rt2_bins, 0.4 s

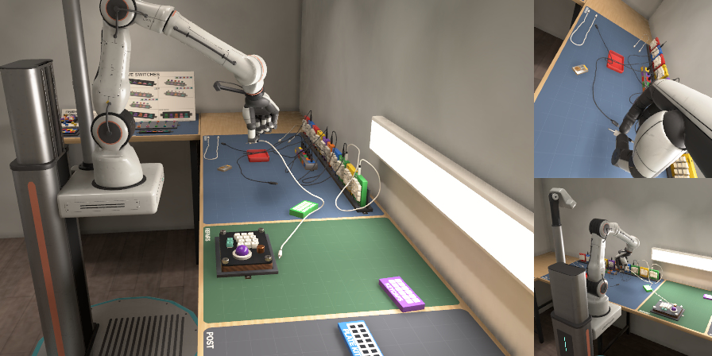R 512 99 192, -1 -9 -100, 35 93 -9, 0, tips 24 54 155, 26 76 157, 9 64 91, -15 60 81, -31 59 73. Base. Camera 362 -1499 659, 11 93 -35, 99 -12 1

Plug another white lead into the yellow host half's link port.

0 113 204 129 103 103 176 255 128 129 126 128 126 126 128 128 128 127 129 127 128 128 127 128 128 128
